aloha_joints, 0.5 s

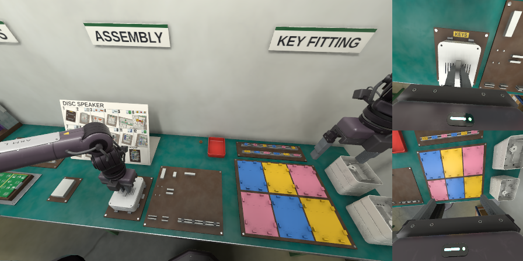R joints -11 132 16 114 -72 38 130, 413 -356 305, 0 0 -100, 0 -100 0, 110. L joints 93 72 -112 121 -77 -9 -41, 352 313 63, -4 5 -100, 1 -100 -5, 11. Torso joints 739. Base. Camera 135 9 646, 70 8 -71, 11 -99 0
[1.615, 1.254, -1.947, 2.113, -1.338, -0.159, -0.714, 0.10, -0.187, 2.309, 0.281, 1.987, -1.252, 0.661, 2.277, 1.00, 0.739, 0.000, 0.000, 0.000]

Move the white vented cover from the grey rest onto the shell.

[1.594, 1.310, -1.947, 2.124, -1.261, -0.179, -0.771, 0.06, -0.194, 2.312, 0.282, 1.981, -1.249, 0.662, 2.276, 1.00, 0.739, 0.000, 0.000, 0.001]
